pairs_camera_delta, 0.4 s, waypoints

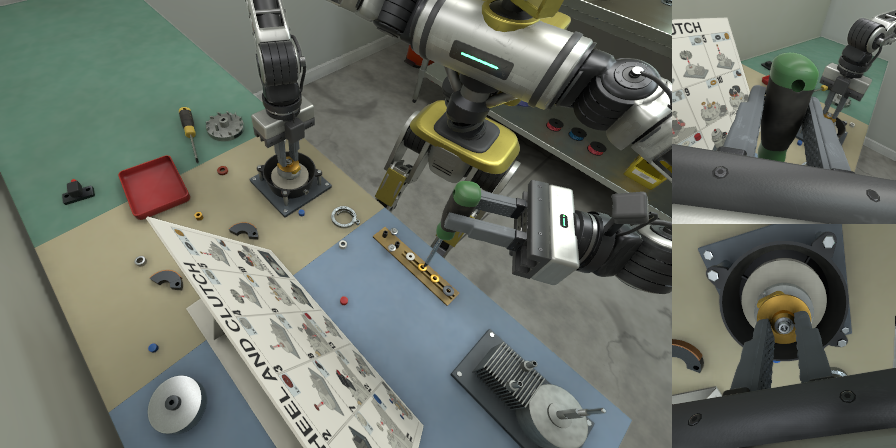R -103 -144 697, -5 55 83, 77 -51 38, 19. L 150 -18 397, -94 -27 19, 33 -78 54, 31. Base. Camera 594, 5 -55 -83

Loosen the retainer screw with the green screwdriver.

R: position x=+0 y=+1 z=+0 rotation rx=-0.3 ry=+3.6 rz=+5.4 grip=-19 | L: position x=+0 y=+0 z=+0 grip=-31 | base forward=+0 left=+0 turn_left=+0.0
